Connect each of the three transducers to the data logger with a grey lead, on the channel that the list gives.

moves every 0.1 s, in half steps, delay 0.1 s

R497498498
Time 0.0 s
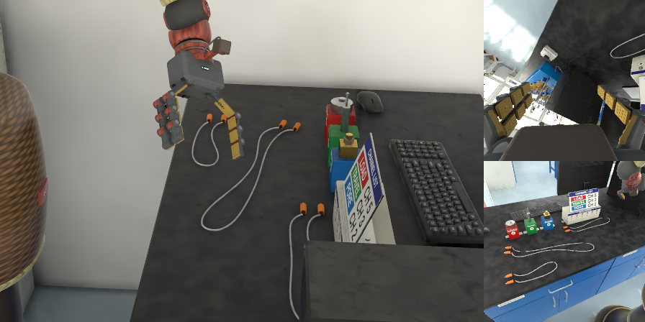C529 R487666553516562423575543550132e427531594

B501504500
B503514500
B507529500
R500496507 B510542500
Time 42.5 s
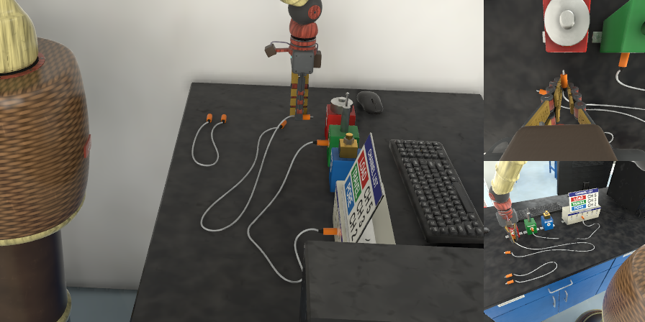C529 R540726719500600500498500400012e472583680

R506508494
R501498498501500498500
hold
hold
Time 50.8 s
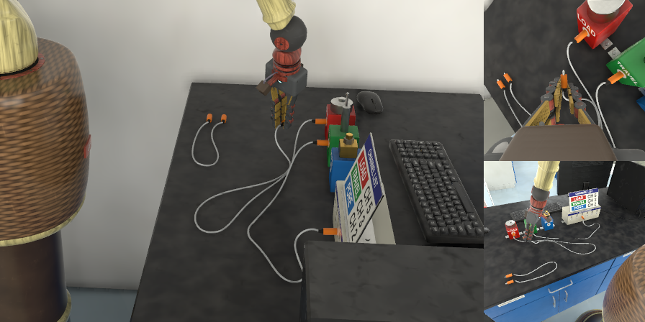C529 R529722698503592538576522439012e474567658

R499484396551522495500
R502484388549524494500
R501486383541526496500
R500486380532528499500
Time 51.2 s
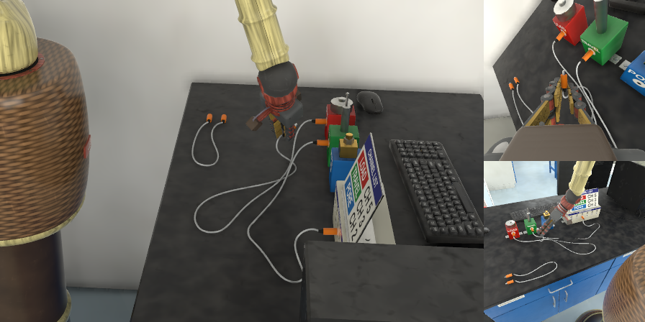C529 R529719676514574566567541439012e475570632

R498490379519530503500
R497494378509530504500
R497496378503530507500
R498498376496530509500
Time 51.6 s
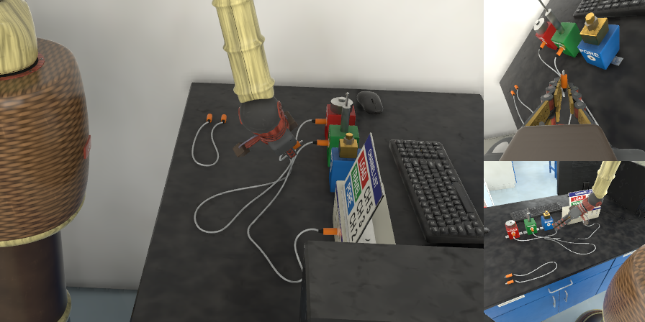C529 R529718651528566570553551432012e473573610

R499498375487528513500
R498500376478528519500
R498500379467528524500
R501502383460526528500
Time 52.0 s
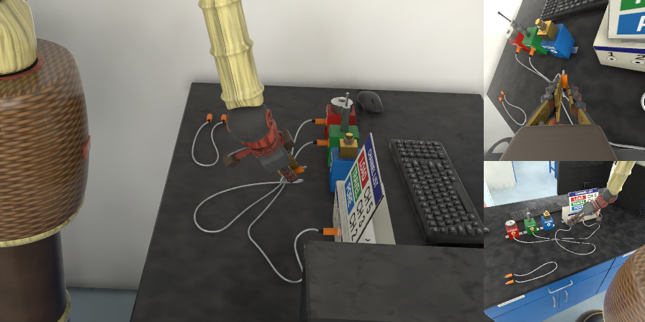C529 R529718625534575557532548418012e469569598

R500502385455524532500
R501502390456522533500
R503502401461518530500
R505502412463514526500
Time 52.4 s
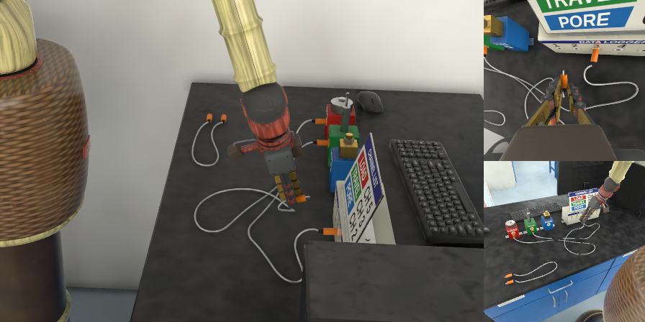C529 R528719602522593529509527404012e468560596

R505504412467512524500
R508506405469510525500
R512514398473508523500
R521522403479506517500
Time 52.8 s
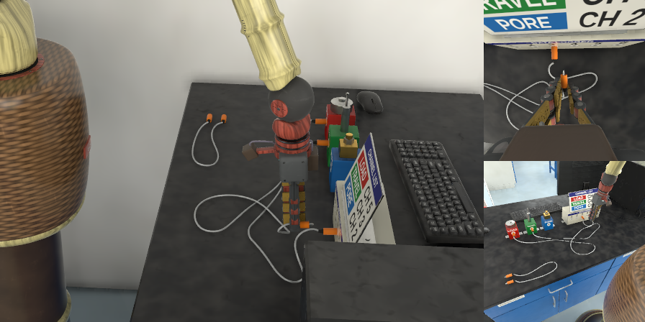C529 R530721583506599508498508400012e473560594

R526528421487504508500
R525524454493502503500
R519516482496500499500
R510506499
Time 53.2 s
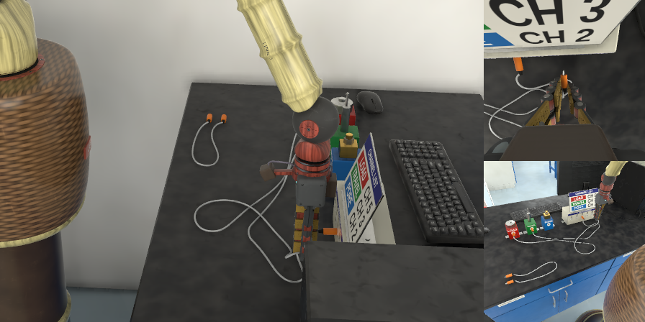C529 R534727569499600501495501400012e476570589

hold
hold
hold
hold
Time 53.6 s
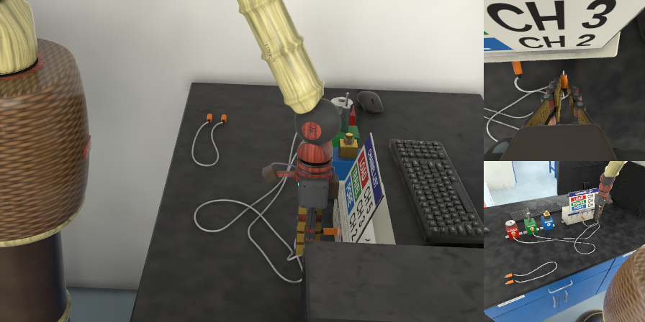C529 R535728569500600500496500400012e477572589

hold
R499496504
R501496506
hold
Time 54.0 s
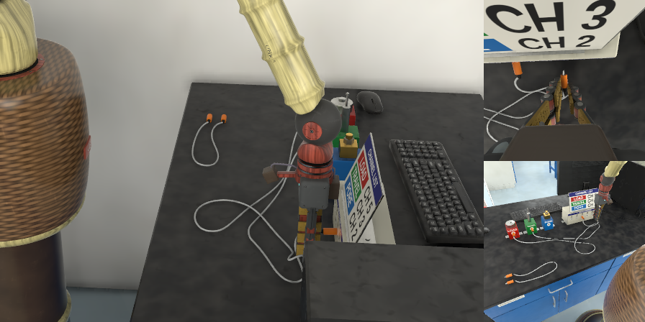C529 R535728569500600500496500400012e477572589

hold
hold
R505496503499500497500
R512496503499500494500
R515496503499500494500
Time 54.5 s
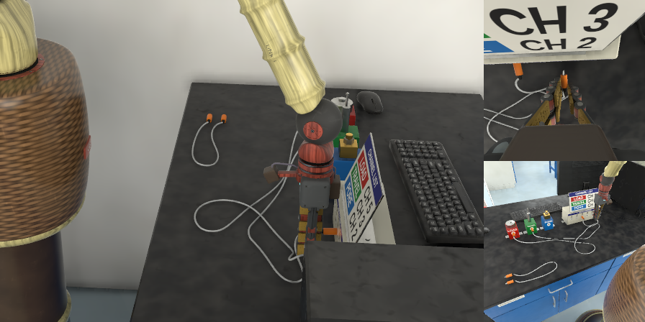C529 R536728569501600500496500400012e477572590

R515496503
R513496502
R513496502
R513496502
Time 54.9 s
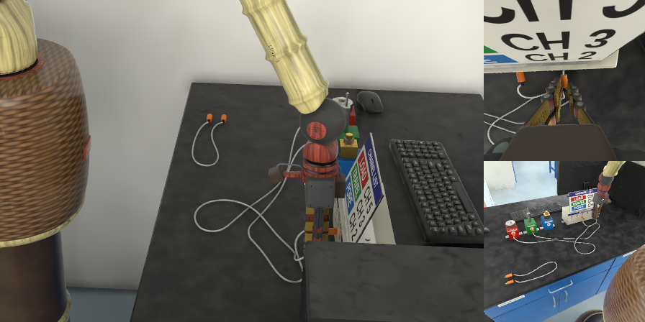C529 R540728569503600500495500400012e477573590

R513496502
R512494501
R514492500
R520492499499500497500
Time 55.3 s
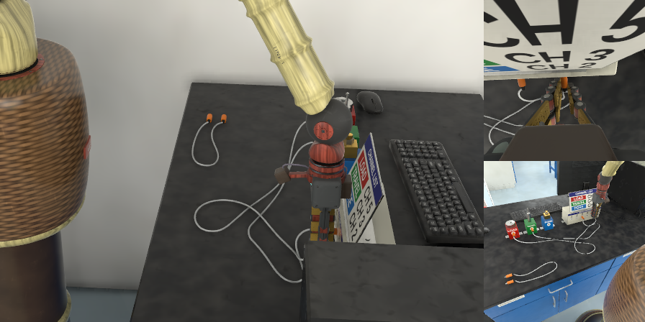C529 R542728569502600500496500400012e478575590

R523492498
R526490498
R528488497
R526488498
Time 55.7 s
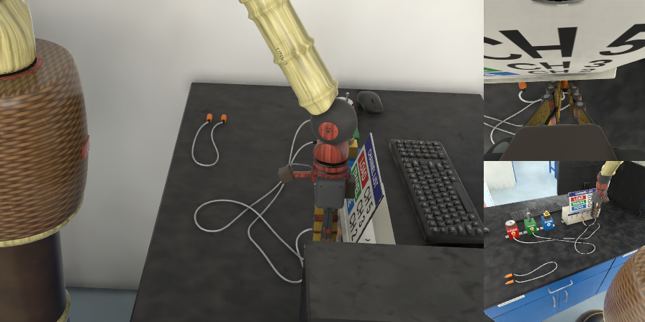C529 R543728569501600500496500400012e479577590

hold
hold
R510492499
R500496500
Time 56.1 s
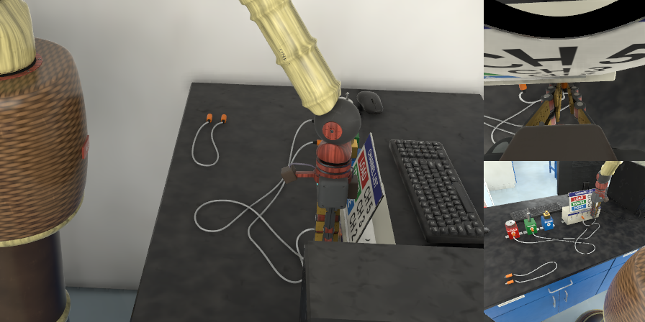C529 R544728569500600500496500400012e479578591

R494498501
R492498502
hold
hold
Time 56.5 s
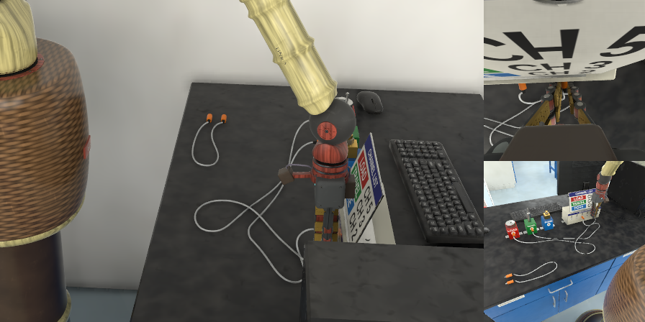C529 R544728569503600500496500400012e479576590

hold
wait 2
R494496501500500500513
R497496501
hold
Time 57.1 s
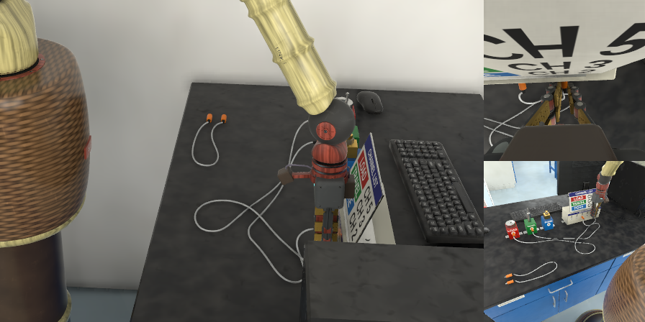C529 R544728569503600500496500400012e478575590

hold
hold
R499494502
R496482502
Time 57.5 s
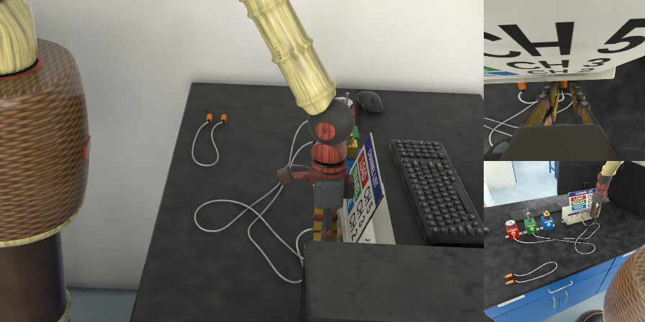C529 R543728569503600500496500400026e478575590

R491468506
R472450517
R452442536501500498500
R440452568507496493500
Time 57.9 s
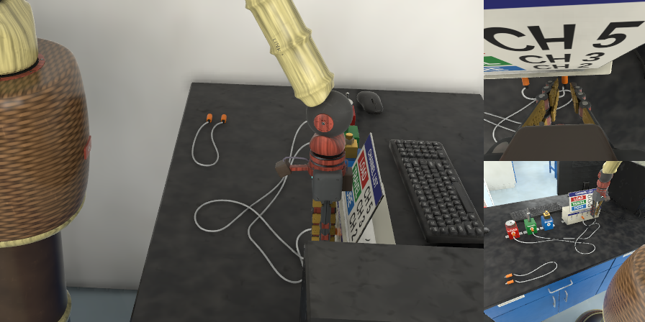C529 R541723570503600500496500400026e476570591

R437470595515492488500
R445486605521488483500
R458492599526486479500
R466496595529484478500
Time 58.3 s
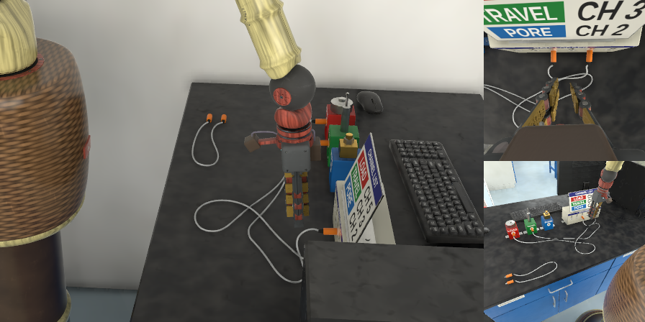C529 R530716587512599508501508400026e470556596

R471496591532482478500
R471496591533480476500
R469496602536478471500
R467496612539472470500
